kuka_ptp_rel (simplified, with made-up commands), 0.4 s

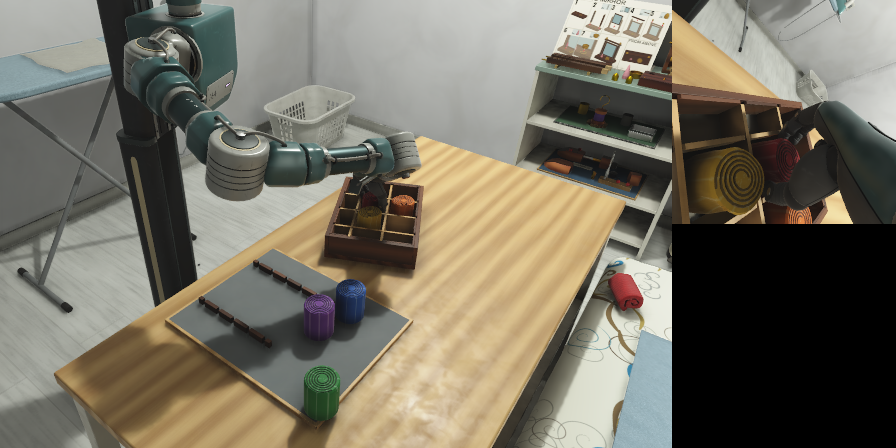R joints 77 38 -88 84 126 -74 -112, 504 -36 69, 13 31 -94, -79 61 9, 53, tips 16 14 125, 21 79 126, 4 85 126, -10 40 66, -21 39 59. Torso joints 635. Base. Camera 688 -1043 689, -21 80 -56, 96 28 4

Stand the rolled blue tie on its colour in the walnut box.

PTP_REL {A1 2.32, A2 0.90, A3 1.78, A4 1.59, A5 0.83, A6 -2.25, A7 2.74}
